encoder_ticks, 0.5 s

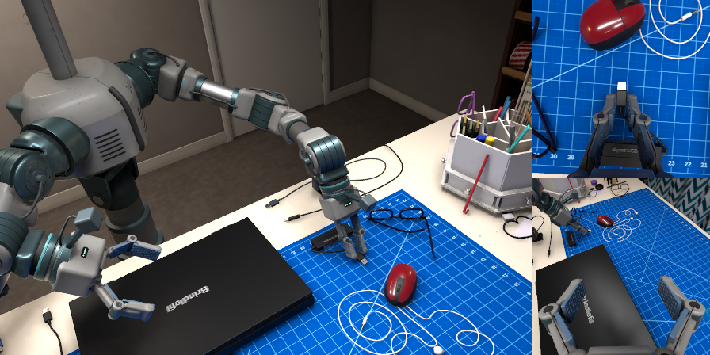R joints 2 56 39 139 -97 85 8, 398 -353 231, 74 37 -56, 43 -90 -2, 96. L joints 69 11 -64 72 -125 76 14, 638 -28 24, 35 -29 -89, -63 -77 0, 15. Torso joints 362. Camera 745 -662 721, -33 72 -61, 93 34 -11
2074,2685,2492,3624,942,3013,2140,96,2837,2171,1323,2867,629,2908,2203,15,362

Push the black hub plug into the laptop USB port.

2075,2685,2492,3624,943,3013,2141,96,2849,2191,1359,2886,747,2947,1967,0,362
